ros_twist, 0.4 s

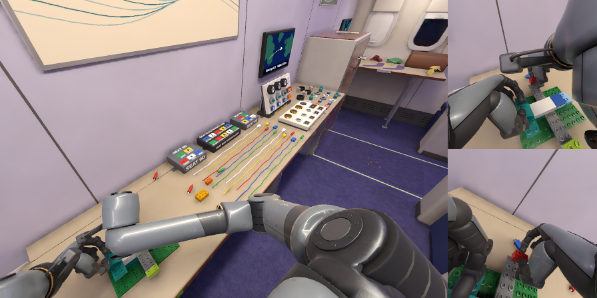R 561 -3 841, 3 3 -100, 100 -6 3, 3, tips 17 31 107, 25 57 109, 6 45 63, -14 42 57. L 463 64 871, -9 -50 -86, -99 -7 15, 2, tips 17 -33 107, 25 -60 109, 6 -44 75, -13 -40 66. Base. Head -38 38. Camera 118 -53 1389, 62 -49 -61, -62 -79 0

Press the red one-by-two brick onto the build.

right_twist: {linear: {x: 0.001, y: 0.006, z: -0.023}, angular: {x: 0.06, y: 0.01, z: -0.07}}
right_gripper: {position: 0.000}
right_thumb: {thumb_x: 0.000, thumb_y: 0.000, thumb_z: 0.000}
right_index: {index_x: 0.000, index_y: 0.000, index_z: 0.000}
right_middle: {middle_x: 0.000, middle_y: 0.000, middle_z: 0.000}
right_ring: {ring_x: 0.000, ring_y: 0.000, ring_z: 0.000}
left_twist: {linear: {x: -0.004, y: 0.003, z: -0.030}, angular: {x: 0.00, y: 0.00, z: 0.04}}
left_gripper: {position: 0.003}
left_thumb: {thumb_x: 0.000, thumb_y: 0.000, thumb_z: 0.000}
left_index: {index_x: 0.000, index_y: 0.000, index_z: 0.000}
left_middle: {middle_x: 0.000, middle_y: 0.000, middle_z: 0.000}
left_ring: {ring_x: 0.000, ring_y: 0.000, ring_z: 0.000}
cmd_vel: {linear: {x: 0.000, y: 0.000}, angular: {z: 0.000}}
head: {pan: 0.00, tilt: 0.00}
